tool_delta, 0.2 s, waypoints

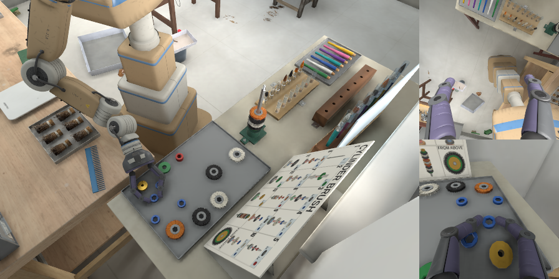R -166 788 314, 42 48 -77, -88 1 -47, 21, tips 0 -19 146, 0 19 146. L 197 326 1037, 0 100 0, -37 0 -93, 126, tips 0 75 146, 0 -74 147. Base. Camera 804, 0 83 55, 100 -1 0

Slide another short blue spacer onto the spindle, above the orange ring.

R498501500500499500484t500510496i500488496 L500500500500500500500 B500500500
